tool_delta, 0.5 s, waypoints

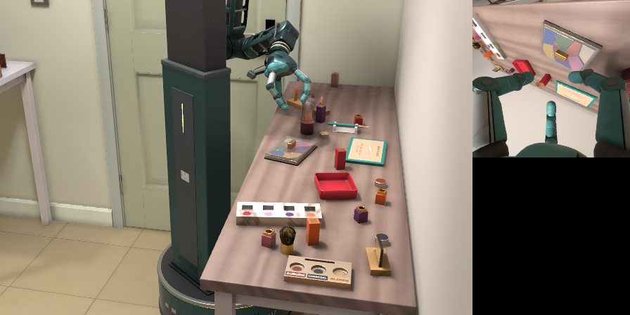R 158 566 1647, 23 81 -54, 70 25 67, 64, tips 0 -40 147, 35 20 147, -35 20 147. Base. Camera 710, 0 41 91, 100 0 0

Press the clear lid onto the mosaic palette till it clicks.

R506503495501496505499t500500501i500500500m500500500 B500500500
